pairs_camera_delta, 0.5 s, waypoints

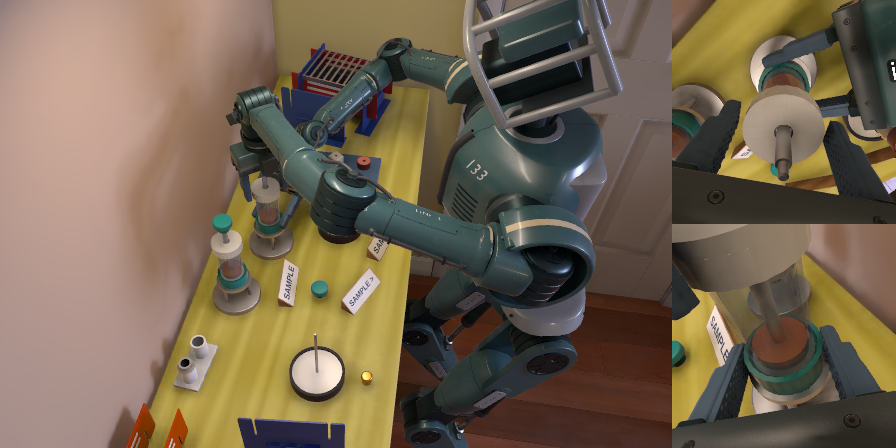R -141 -14 1354, -41 88 -24, -89 -33 31, 57. L -143 -73 1284, 0 67 74, 89 -34 30, 68. Base. Camera 1075, 0 -67 -74

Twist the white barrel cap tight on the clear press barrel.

R: position x=+0 y=+1 z=+1 rotation rx=+0.1 ry=+0.3 rz=-0.2 grip=-6 | L: position x=-1 y=+0 z=+1 rotation rx=+0.0 ry=-2.6 rz=-2.8 grip=-17 | base forward=+0 left=+0 turn_left=+0.0
